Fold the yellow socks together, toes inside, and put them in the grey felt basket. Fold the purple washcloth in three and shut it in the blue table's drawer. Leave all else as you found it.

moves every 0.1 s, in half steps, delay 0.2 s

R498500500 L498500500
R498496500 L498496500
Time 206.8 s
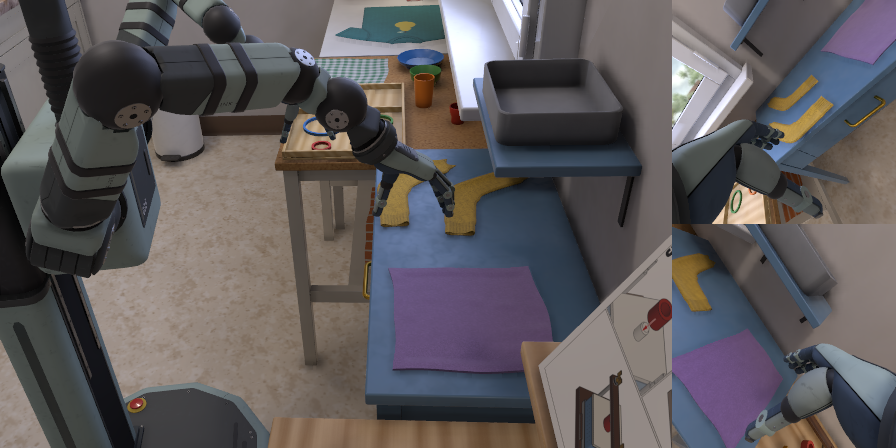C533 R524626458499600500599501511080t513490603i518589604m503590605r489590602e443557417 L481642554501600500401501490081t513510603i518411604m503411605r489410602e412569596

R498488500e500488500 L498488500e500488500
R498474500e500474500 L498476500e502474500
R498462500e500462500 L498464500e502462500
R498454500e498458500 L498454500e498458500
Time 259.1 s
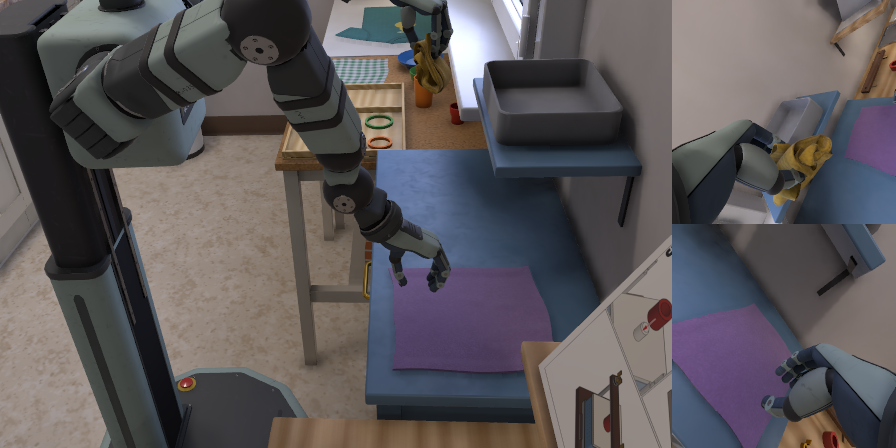C533 R525654452500600500600500504030t512518604i518561605m503561606r489561602e483543422 L536586514519598490413521544013t511479605i520454607m503453606r488458604e460516576

Lt503476493r502506497
L498500500
L508498497
L525494491
L551490483
L578484476
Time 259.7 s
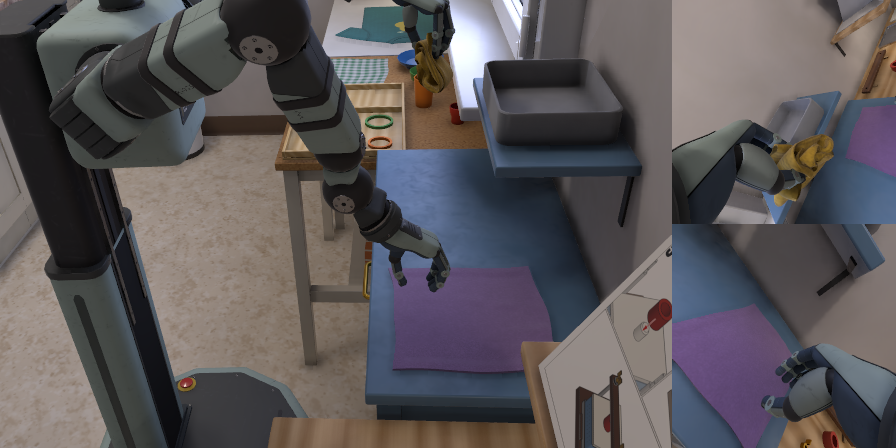C533 R525654452500600500600500504030t512518604i518561605m503561606r489561602e483543422 L538585514519598490413521544013t512479605i521454606m503454606r489459604e461516576

L593482472500500498500
L597484471
L599488471
L600496473
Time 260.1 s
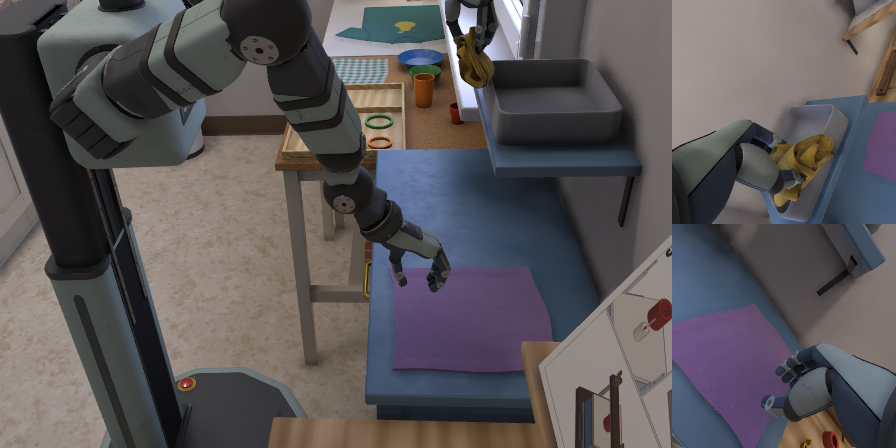C533 R525654452500600500600500504030t512518604i518561605m503561606r489561602e483543422 L559581507519598490413521544013t512479605i521454606m503454606r489459604e473522564

L596506476
L587516479
L563530484
L534544490499500496500
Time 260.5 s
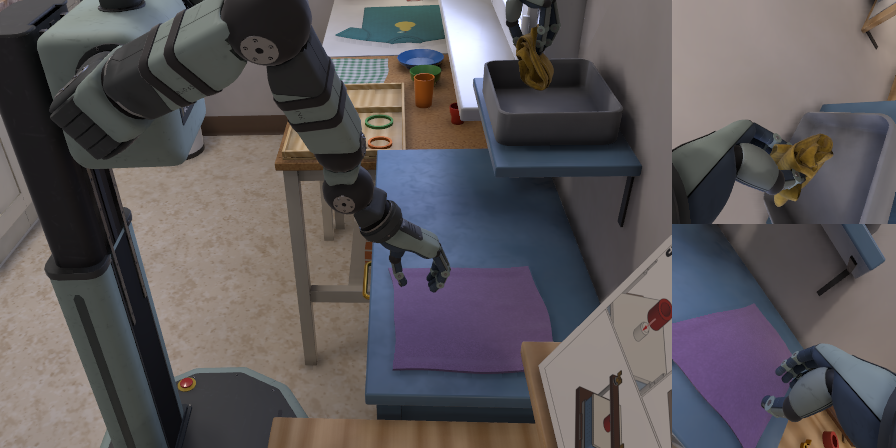C533 R525654452500600500600500504030t512518604i518561605m503561606r489561602e483543422 L580583502518598490413521544013t512479605i521454606m503454606r489459604e486536550

L512552498
L499554504
L490550511
L486542514
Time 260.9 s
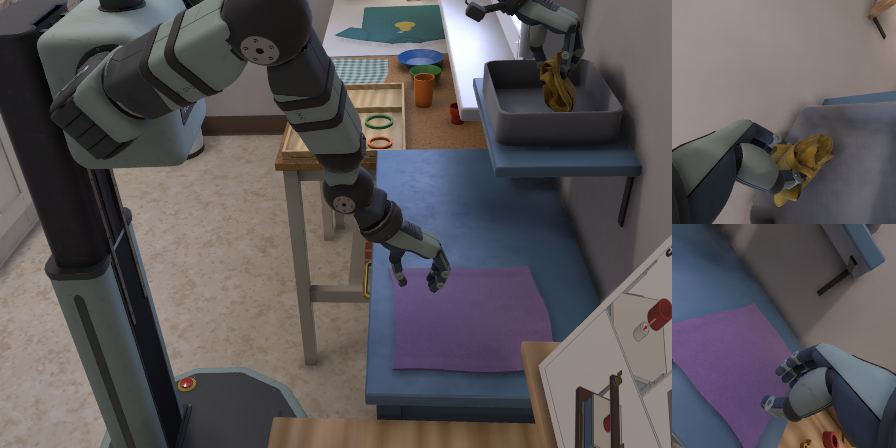C533 R525654452500600500600500504030t512518604i518561605m503561606r489561602e483543422 L585592500520598490413522544013t512479605i521454606m503454606r489459604e489543547

L486534516
L485528518
L488520515t502479494i496510496m500504497r500501499
L490514511t501493498i497496500m500491500r500491500
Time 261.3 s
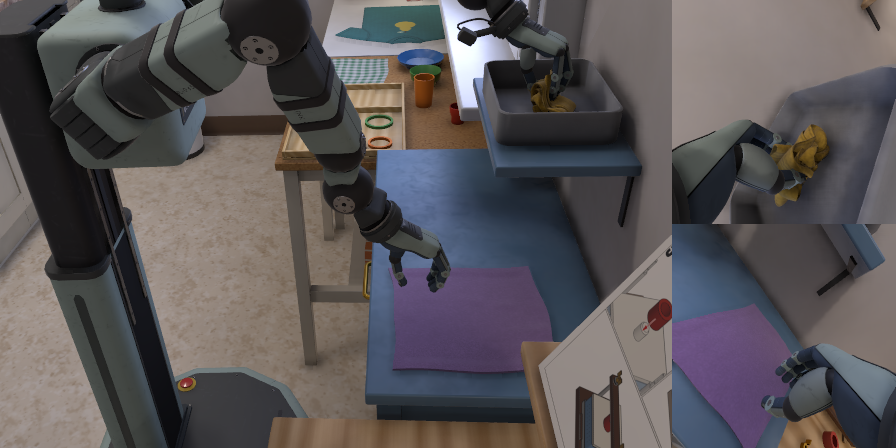C533 R525654452500600500600500504030t512518604i518561605m503561606r489561602e483543422 L582602504520597490413522544013t512479605i521454606m503454606r489459604e490543552

L495510507t501508499i499479500m500483500r498474500
Lt501513499i499477498m500481499r501476499
L498506502t501514499i498479497m500484498r501478498
Lt501511499i498486497m500487499r502490498
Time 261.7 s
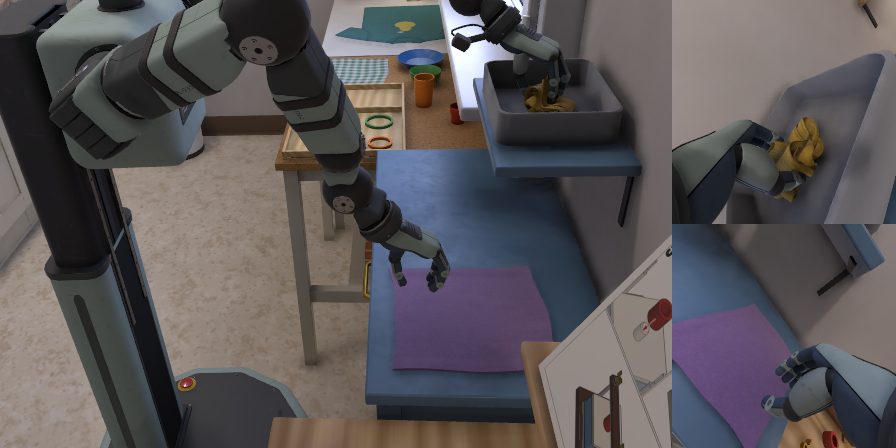C533 R525654452500600500600500504030t512518604i518561605m503561606r489561602e483543422 L581604505520597490413523544034t512485605i519438607m503439606r488439604e490543554

Lt500503500i499495499m500494500
Li500501501m500498501
Lm500501500
Lt500498500i501503501
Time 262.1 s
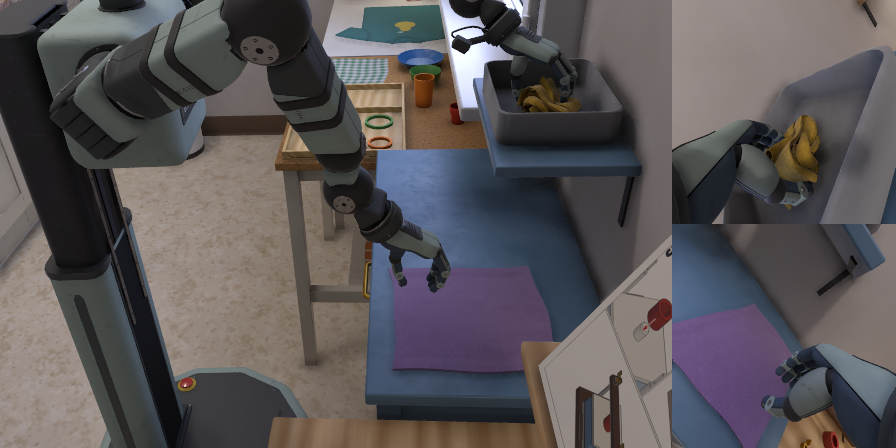C533 R525654452500600500600500504030t512518604i518561605m503561606r489561602e483543422 L581604505520597490413522544054t513494604i517427604m503428605r490429602e490543554

Lt500499500
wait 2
L498484502
L496466501
L490446503
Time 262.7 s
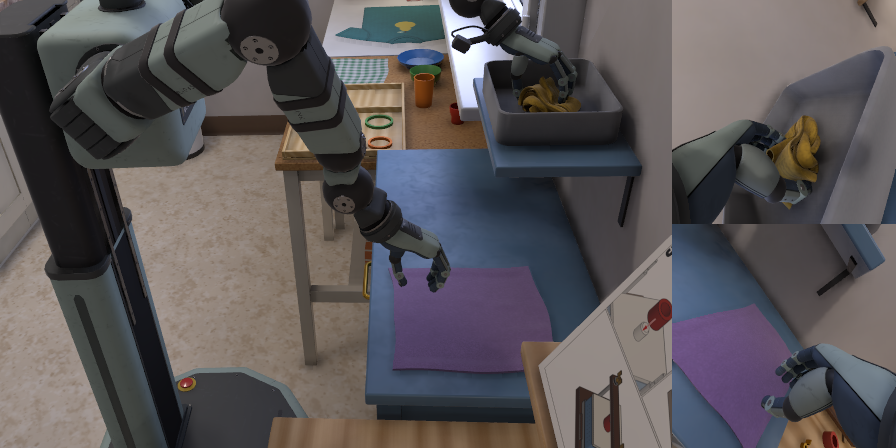C533 R525654452500600500600500504030t512518604i518561605m503561606r489561602e483543422 L581604505520597490413522544050t512492604i518429605m503429605r490429602e490543554

L479436503t500498500i500502500m500501500r500502500
L455452504t500494500i500505500m500505500r500505500e473458525
L429474505m500508500r500505500
L408492508t500495500i500505500m500505500r500505500
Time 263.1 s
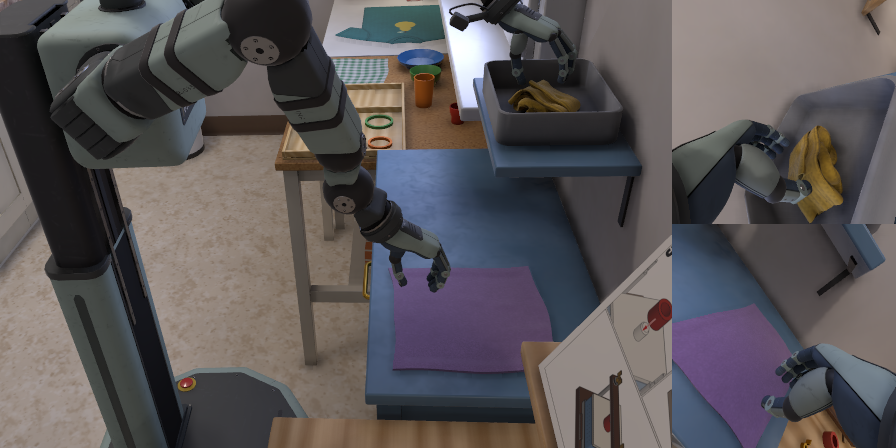C533 R525654452500600500600500504030t512518604i518561605m503561606r489561602e483543422 L578592506520597490413523544049t513492604i518430605m503430605r490430602e485535557

L396504508500500502500t500496500i500505500m500505500r500505500
L392508506t500496500i500505500m500504500r500505500
L394510506t500496500
R498500502500502500500 L398516507m500501500
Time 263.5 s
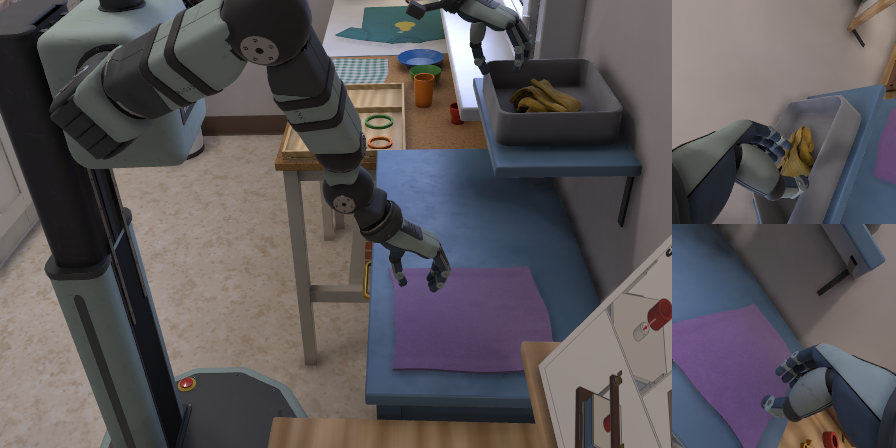C533 R525654452500600500600500505030t512518604i518561605m503561606r489561602e483543422 L561591507520597490413523544037t513486604i518436605m503436605r490435602e477526564

R497500506 L408526510502498502500t500492499i499505499m500502500
R496500514500502500500 L434550513503496506500t500499500i500501500m500500501
R495500522500504500500 L459574517503494508500i500499500
R494502527500506500500 L479592521503494510500m500499500e539530497
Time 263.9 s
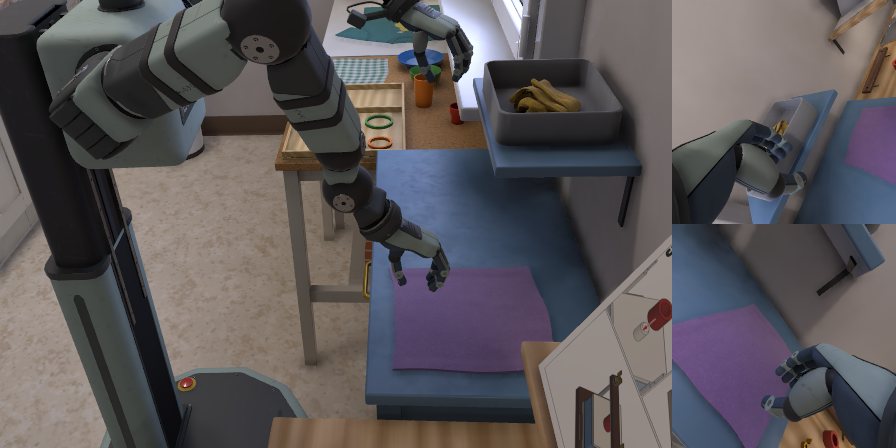C533 R525654453500600500600500503030t512518604i518561605m503561606r489561602e484543424 L537596508520598491413522543027t513480604i518441605m503440605r490439602e467519570

R494500531500508500500 L487602522505492511500i500499500e549540492
R492500533498508500500 L487604522505492511500
R490500533498506500500 L485604522505492511500
R490500531500506500500 L487602522505492511500
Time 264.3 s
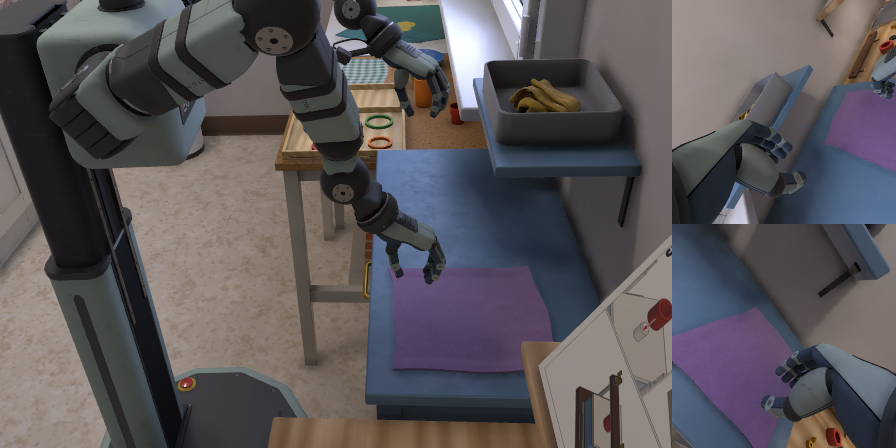C533 R524654459500600500600500499030t512518604i518561605m503561606r489561602e486543432 L533616513512599494409514539030t513481604i518439605m503439605r490439602e477526568

R492500531500508500500 L489602521505492509500
R492500531500508500500 L489602521505492509500
R494500529500506500500 L489596521503492508500
R495500524500504500500 L492572517503494506500
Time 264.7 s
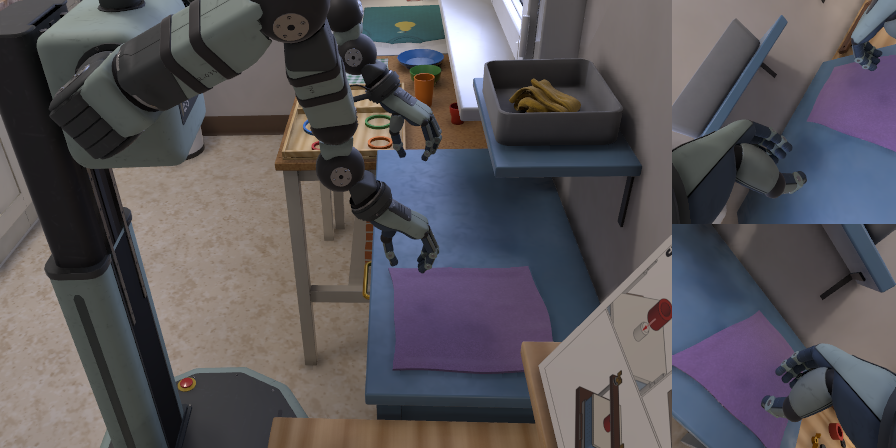C533 R522654466500600500600500493030t512518604i518561605m503561606r489561602e488543441 L530639518505600498406505534030t513482604i518439605m503439605r490439602e487539564

R494500515 L492548511501496504500
R495500505500502500500 L495524505
hold
hold
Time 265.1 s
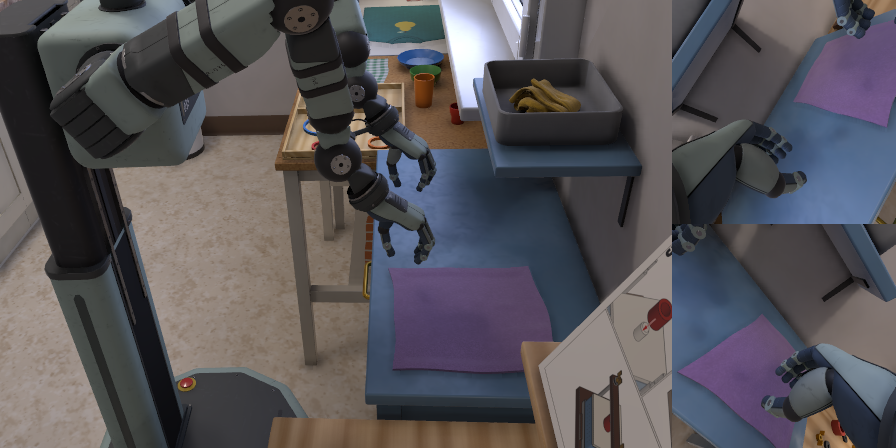C533 R521654470500600500600500490030t512518604i518561605m503561606r489561602e489543446 L529654521500600500405500530030t513482604i518439605m503439605r490439602e491547563

hold
B500497501
B498487504
B497473509
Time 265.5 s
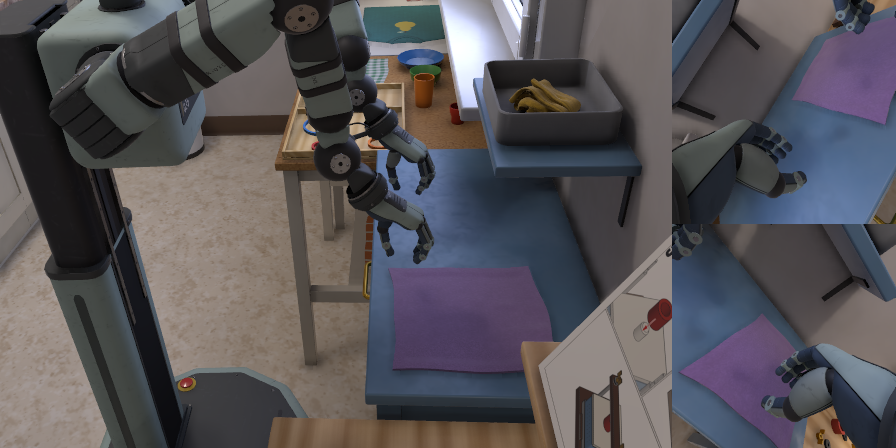C533 R521654470499600500600500490030t512518604i518561605m503561606r489561602e489543445 L529654521500600500404500530030t513482604i518439605m503439605r490439602e491547563

L497498492502500500500 B496460513
B495450516
L499500494 B494445517
B494445517
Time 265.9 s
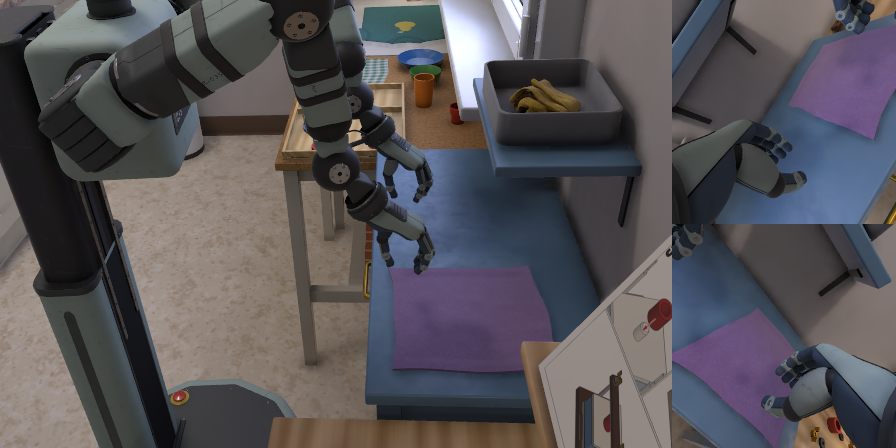C533 R521654458500600500600500494030t512518604i518561605m503561606r489561602e489543432 L526654509500600500403500526030t513482604i518439605m503439605r490439602e487546549

B494448517
B495455515
B496465511
B498478507
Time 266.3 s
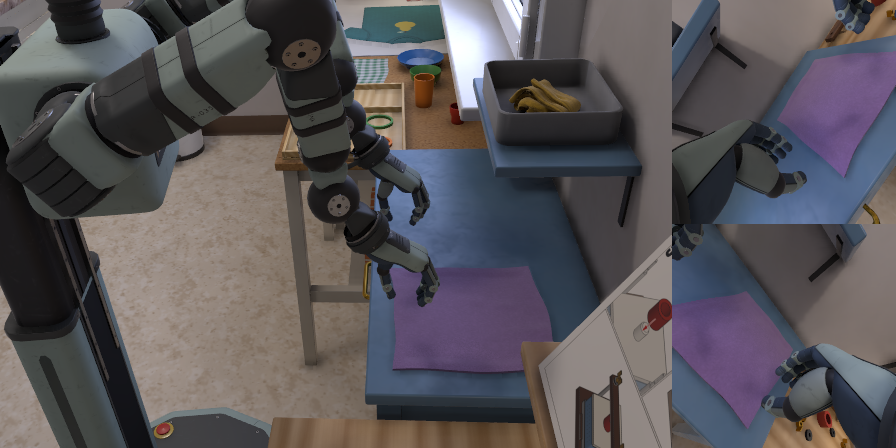C533 R520654440500600500600500499030t512518604i518561605m503561606r489561602e490543414 L523654492500600500402500521030t513482604i518439605m503439605r490439602e482547531

hold
R498500508
hold
hold
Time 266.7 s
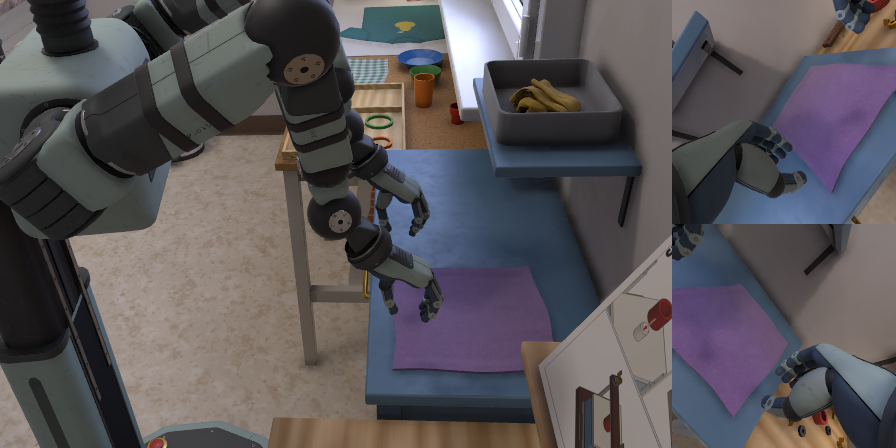C533 R520654437499600500600501500030t512518604i518561605m503561606r489561602e490543409 L523654488500600500402500520030t513482604i518439605m503439605r490439602e481547526

hold
hold
hold
hold
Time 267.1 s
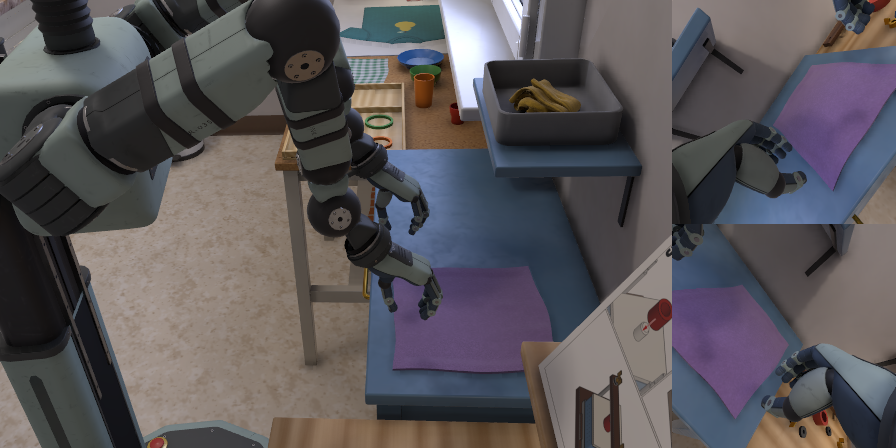C533 R520654437500600500600500500030t512518604i518561605m503561606r489561602e490543409 L523654488500600500402500520030t513482604i518439605m503439605r490439602e481547526

hold
hold
R500518500 L499518496
R500538502 L499538494
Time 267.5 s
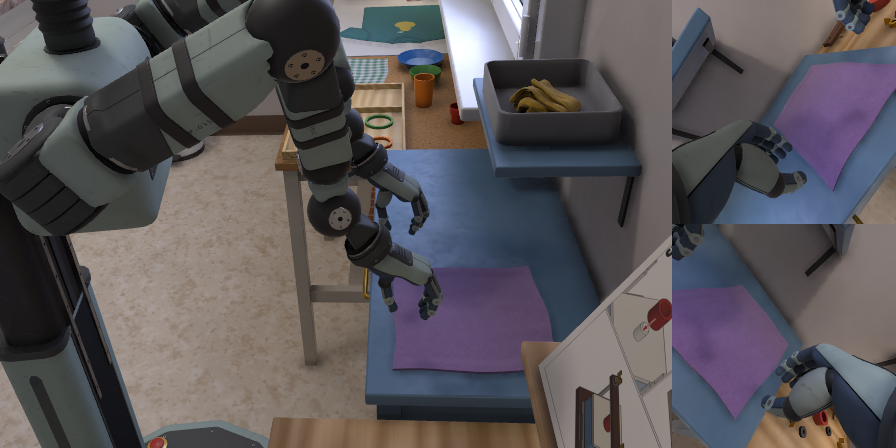C533 R520654437500600500600500500030t512518604i518561605m503561606r489561602e490543409 L523654488500600500402500520030t513482604i518439605m503439605r490439602e481547526

R503560505 L502562490500502500500
R503576505500502498500 L505576487
R501568504 L503566488
R501546504 L500546492
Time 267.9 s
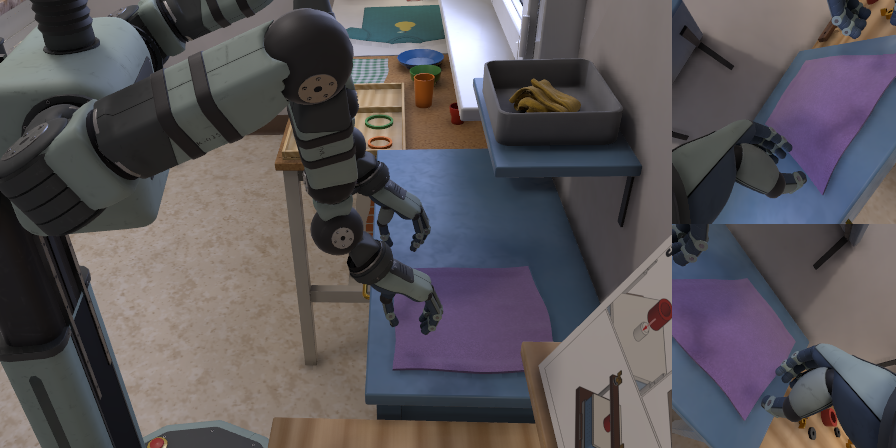C533 R521666438500600500600500499030t512518604i518561605m503561606r489561602e495554413 L524666486500600500402500521030t513482604i518439605m503439605r490439602e486557523

R500522502 L497524495
hold
R498500500
hold
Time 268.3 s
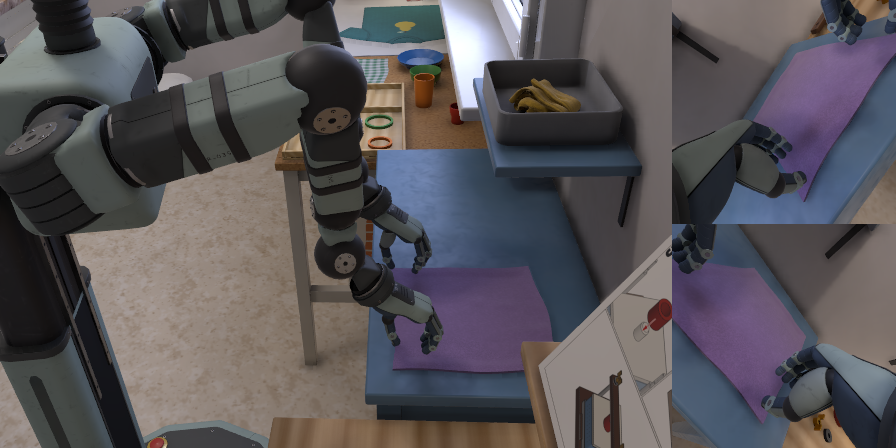C533 R521672438500600500600500499030t512518604i518561605m503561606r489561602e496560414 L524673485500600500402500521030t513482604i518439605m503439605r490439602e487563521

R498502500 L498502500
R498512500 L498508500
R499524498 L499518498500502500500
R498528500 L500520498
R500524500 L500518500
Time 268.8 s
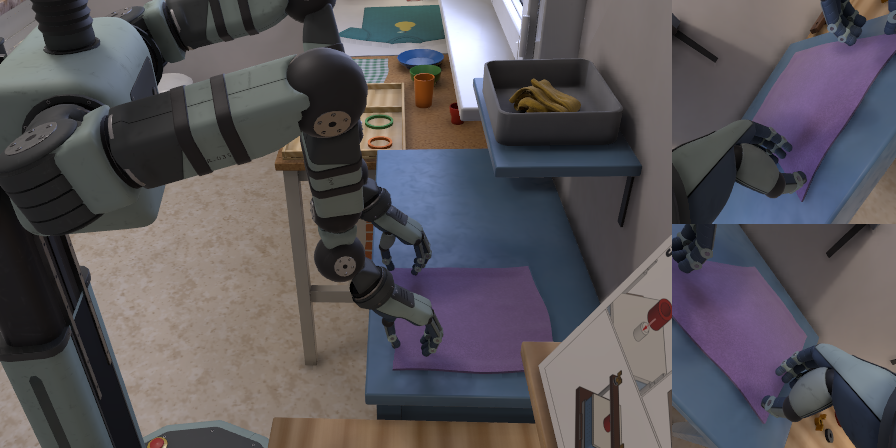C533 R521675438500600500600500499030t512518604i518561605m503561606r489561602e497562415 L524675485500600500402500521030t513482604i518439605m503439605r490439602e488564521

R498518500 L498514500
R498510500 L498510500
R498506500 L498506500
R498508500 L498508500
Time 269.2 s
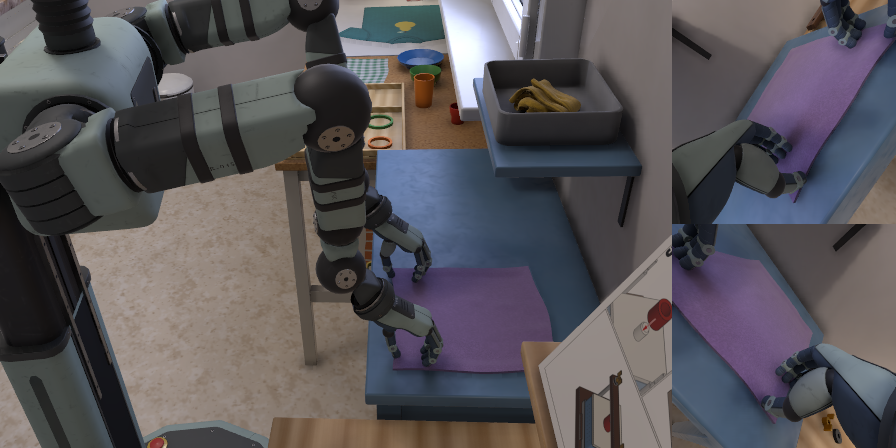C533 R521679438500600500600500499030t512518604i518561605m503561606r489561602e497566415 L524678485500600500402500521029t513482604i518440605m503439605r490439602e488567520

Rm501500499 L498508500500500500500
Rt500502500i500498500m501498500r500498500 Lt500499500i500501500m500501500r500501500
Rt500505500i500495500m500495500r500495500 Lt500495500i500504500m500504500r500505500
hold
Ri500494500m500495500r500495500 Li500504500m500504500r500505500
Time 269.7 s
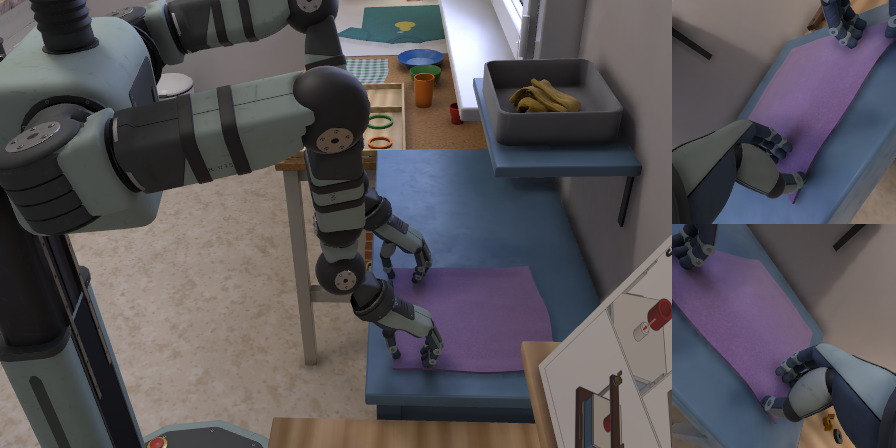C533 R521679438500600500600500499029t512518604i518560605m504560605r489560602e498566415 L524678485501600500402501521029t512482604i518441605m503440605r490439602e488568520

Rt501505500i500494500m500495500r500495500 Lt500496500i500504500m500504500r500505500
Rt501505500i500494500m500495500r500495500 Lt500496500i500504500m500504500r500505500
Rt500505500i500494500m500495500r500495500 L496508501t500496500i500504500m500504500r500505500
Rt500505500i500493500m500495500r500495500 Lt500496500i500504500m500504500r500505500
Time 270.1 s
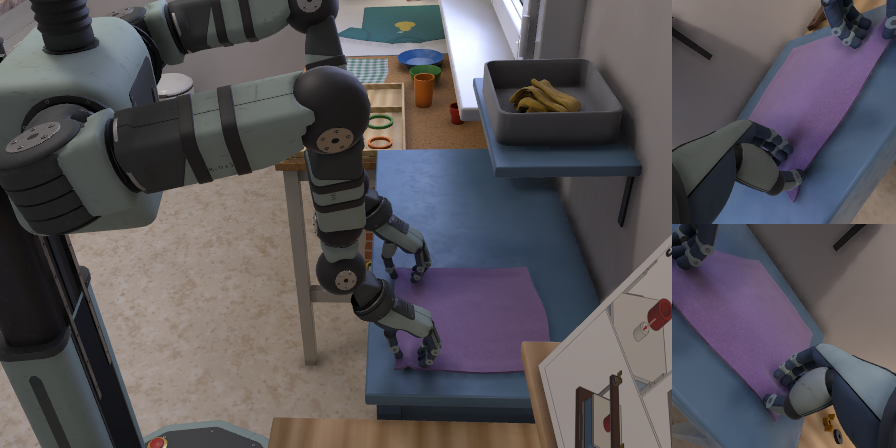C533 R521679438500600500600500499020t512521605i518554606m503555605r489554602e498566415 L525678485501600500402501521021t512478604i518444605m503444605r490445602e488568520

Rt500506499i500493499m500495500r500495500 Lt500495500i500504500m500504500r500505500
Rt500506499i500493499m500495500r500495500 L494508501i500505500m500504500r500505500
Rt500506500i500493499m500495500r500495500 Lt501495500i500505500m500504501r500505500
Rm500495500r500495500 Lt501494500i500505500m500504501r500505500
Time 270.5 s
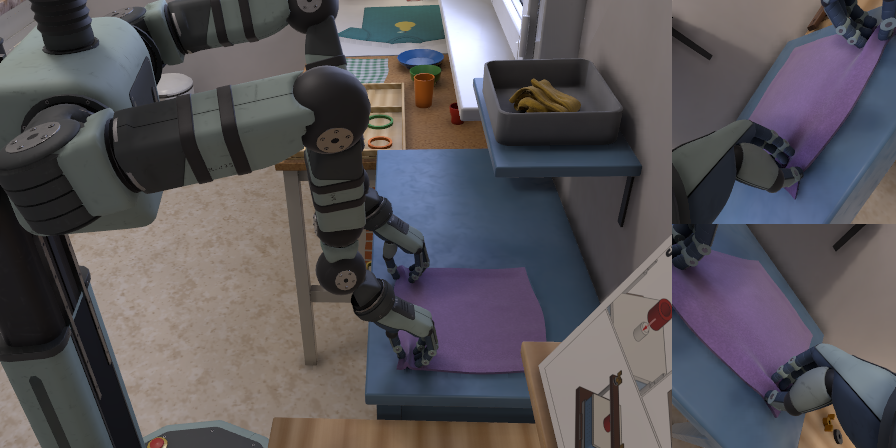C533 R521679438500600500600500499009t512526605i518548606m503549605r489548602e498566415 L525678485501600500402501521014t512475605i518448605m503449605r490451602e488568520

Rt500505500i500494499m500495500r500495500 Lt501494500i500505500m500505500r500505500
R496508499t500503499i499494498m500495500r500494500 L496508501t500493500i500506500m500506500r500505500
Rm500494499 Lt500493500i500506500m500506500r500505500
R496508499t501509498m500498499 Li500507498m500506499
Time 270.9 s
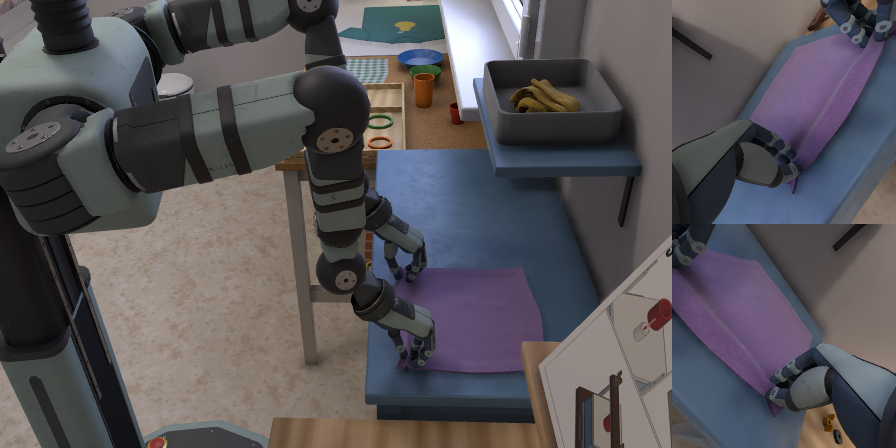C533 R521679438501600500600499499002t512528605i518543606m503544606r489542602e498566415 L524678484501600500402501521004t512470605i518454606m503454605r490458602e488567520

Rt502516496i499493498m501497498 L493508503t500496498i500507498m500507499
Rt503522493i499490496m501496497 L493508503t501485496i500506498m500504498
R496506499t503522492i499488495m501495497 Lt502478493i499509497m501506497
Lt502473491i498511495m501506496
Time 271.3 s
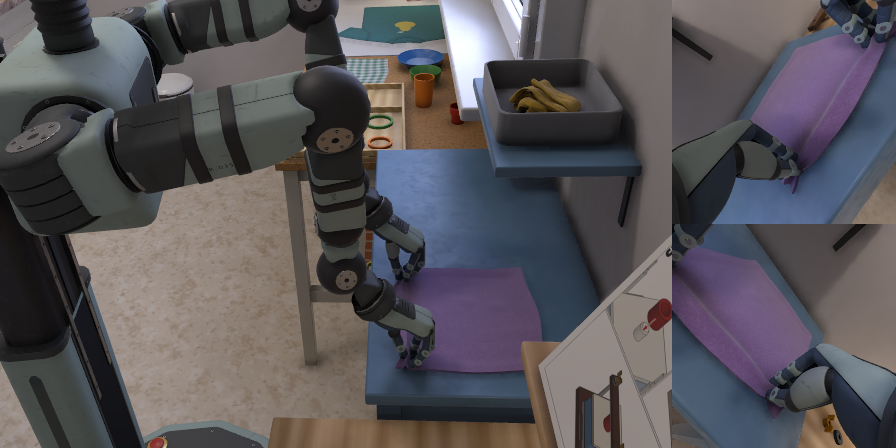C533 R521679438500600500600500499001t512529605i518542606m503543605r489538602e497566415 L525677484501600500402501521001t512471606i518458605m503458607r490462602e488567520

Rt502521492m500495498
Rt502521492
hold
hold
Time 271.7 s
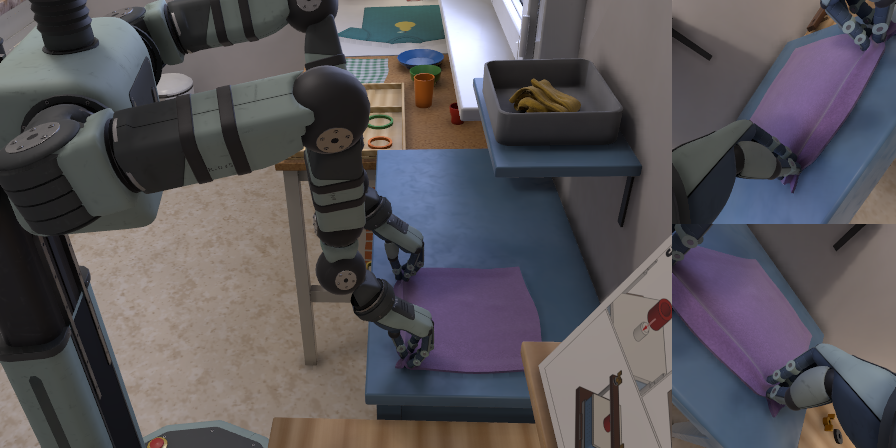C533 R521679438500600500600500499000t513530605i522540605m503542605r489538602e497566415 L524677484500600500402500521000t512468606i514457605m503457606r490462602e488567520

R500498498 L499500504
R504488499 L503490503
R511474498 L514476503
R517462496m501495497 L520462503
R530460495t502521492 L529460501
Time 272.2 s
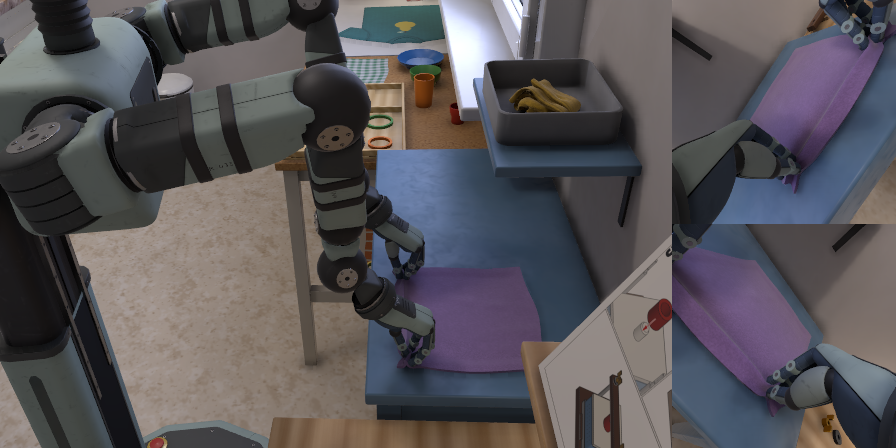C533 R522678438500600500600500499000t513530605i522540605m503542605r489538602e497565415 L525677485500600500402500521000t512468606i514457606m503457606r490462602e488566520

R540468495 L539468499
R548480495 L548482499
R548496495 L548496499
R544510496 L544512498
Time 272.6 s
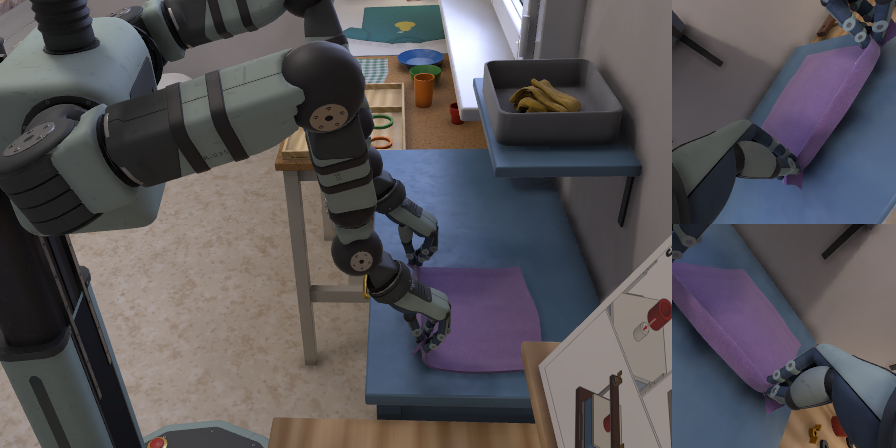C533 R530670438500600500600500499000t513530605i522540605m504542605r489538602e496558412 L533668484500600500402500521000t512468606i514457606m503456606r490462602e487561520

R538520497 L539522499
R528528496 L529528499
R519530496 L516530500
R511526496t501513495i495496498m499500499r500506501 L508526500t502485495i503506498m501502498r499494501
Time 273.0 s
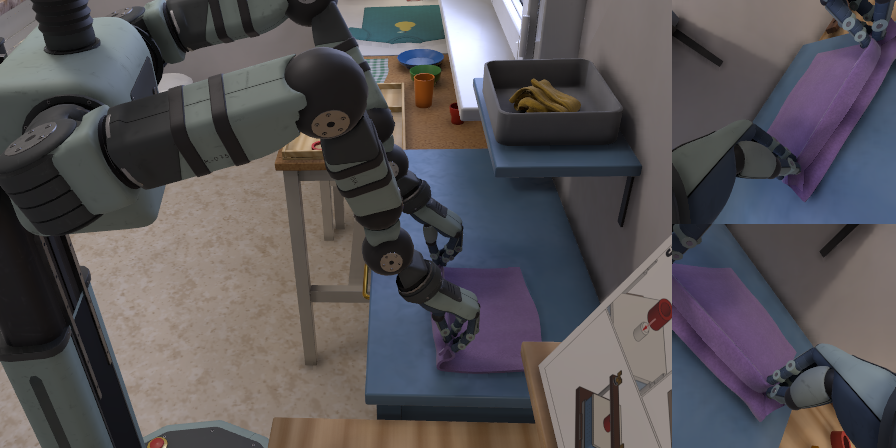C533 R539672437500600500600500499000t513530605i522540605m504542605r489538602e497562412 L542671484500600500402500521000t512468606i514457606m503456606r490462602e488567518

R504518499t500499498i496509501m499511500r499516502 L504518501t501501498i503494500m501490500r499486501
Rt500489499i498518501m499517501r500518500 L500510500t500514499i502488500m501486499r500480500
Rt501487500i499519501m500515500r500516499 Lt499516499i501484500r500486500
R498502500i498517499m500510500r501510499 Lt499516498i501484498m500490499r501493499
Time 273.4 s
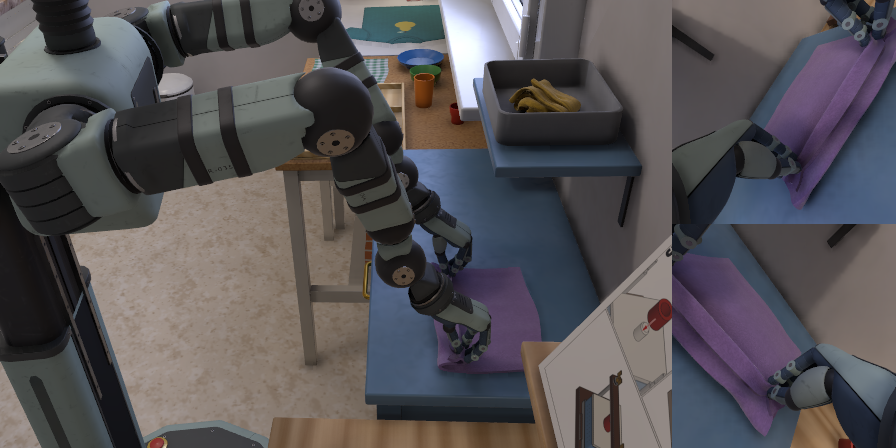C533 R542677437500600500600500499001t511530605i519542605m503545605r489544603e498566412 L545675484500600500402500521001t513468606i517455606m503454606r489456603e489570517

Rt500494500i499508498 Lt500512498i500492499r501495499
Rt500497500i499502499 Lt500508498i500498500m500497500
hold
hold
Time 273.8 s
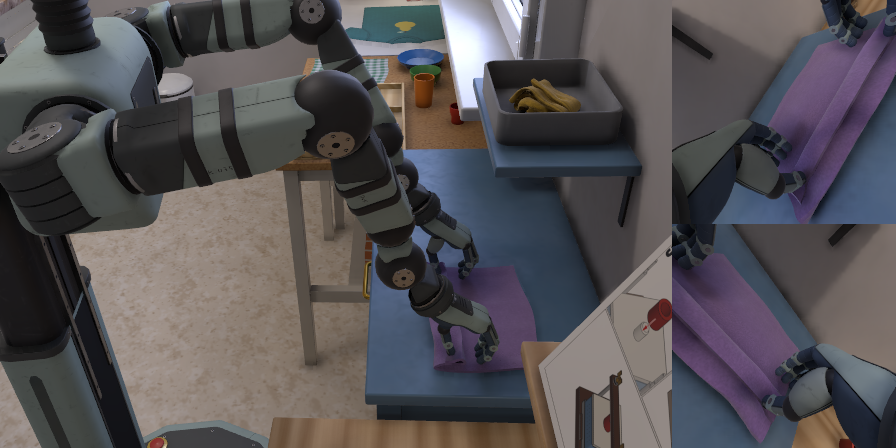C533 R542677437500600500600500499030t513518604i517561605m503561605r489560603e498566412 L545676484500600500402500521033t513484603i518438605m504439605r490441602e489571517

Lt500501501i500501500
R498494500 L498496500t500499501
R498484500 L500488500t500498502
R504474501 L504478501t500497501
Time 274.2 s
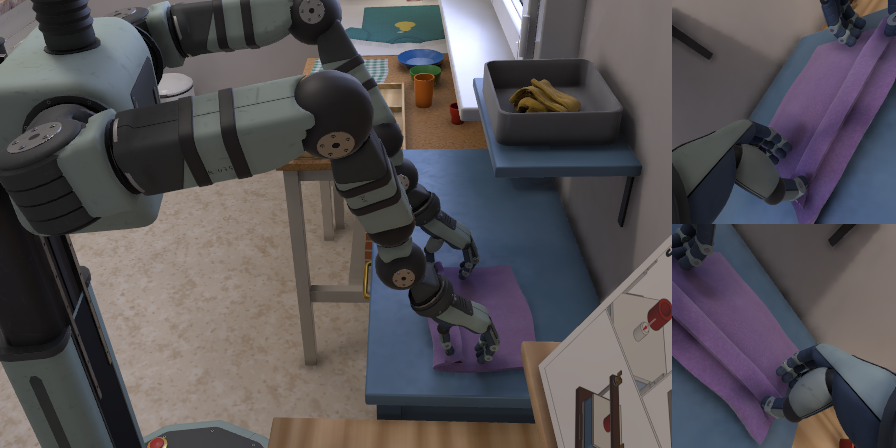C533 R542677437500600500600500499031t513517604i517561605m503561605r490560603e498566412 L544675484500600500402500521035t513487603i518439605m504439605r490439602e489570517

R512466501t500501500 L513472499t500496501
R531472499500498500500 L531478499
R555488501 L554492498
R572502501 L569506496500498500500
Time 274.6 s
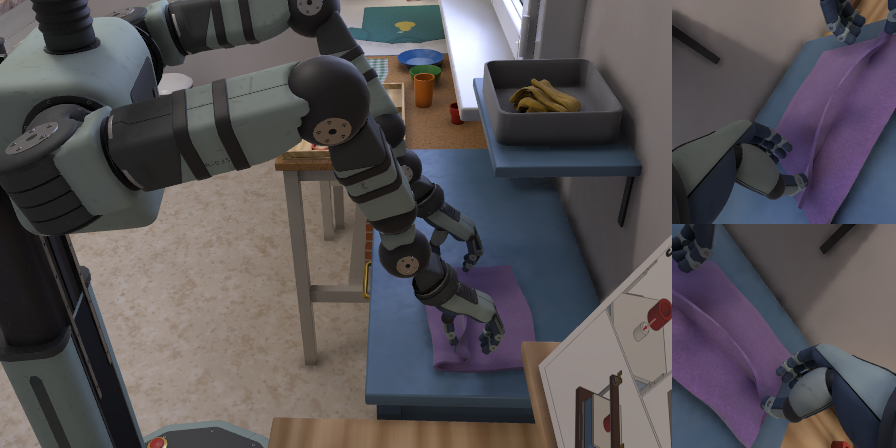C533 R545671437500600500600500499031t513517604i517561605m503561605r490560603e497561411 L548670484500600500402500521032t513483605i518439605m504439605r490439602e489568516

R578508502500498500500 L577512496t500499500
R568508500 L566510497500498498500
R547506501 L546506497
R525504500 L525502498
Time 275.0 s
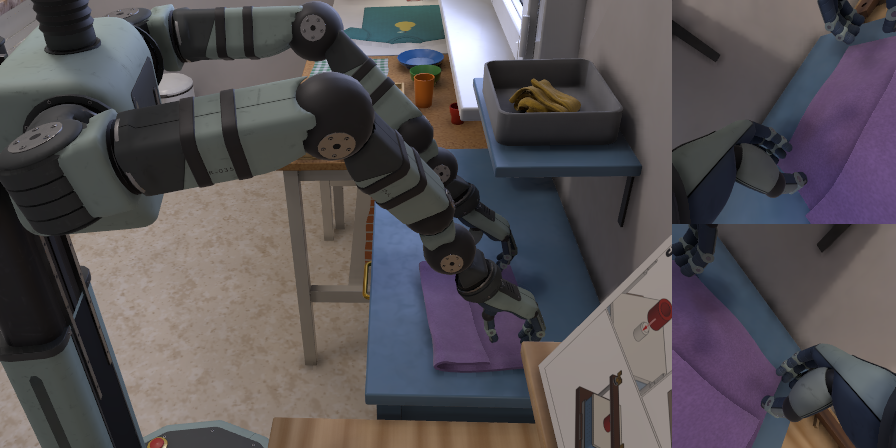C533 R562672437499600500600501500030t513518604i517561605m503561605r490560603e498569413 L564672483500600500402500520030t513482605i518439605m504439605r490439602e490579510

R508500500 L508500500
hold
hold
R498500500
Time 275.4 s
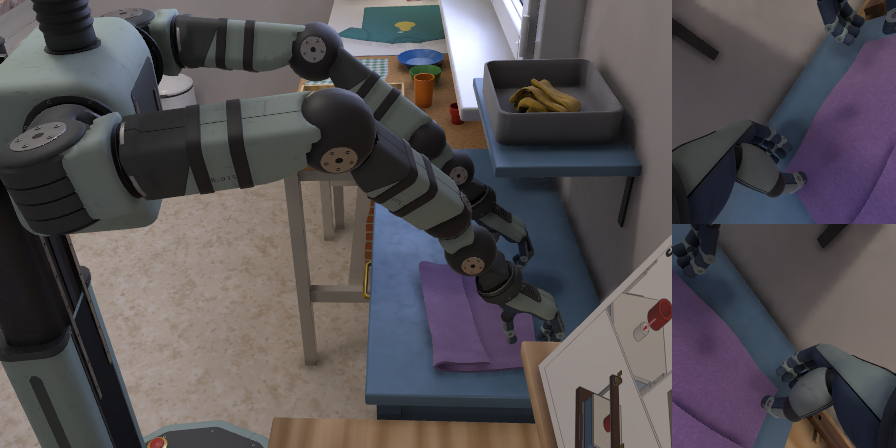C533 R565672437500600500600500500030t513518604i517561605m503561605r490560603e498571414 L567673483500600500402500519030t513482605i518439605m504439605r490439602e489583508

R500508502500498500500 L497504503500498500500
R503520503498496500500 L494514507500496500500
R505526503498494500500 L494520509500496500500
R503526503500494500500 L494520507500494500500
R500522502500496498500 L497516503
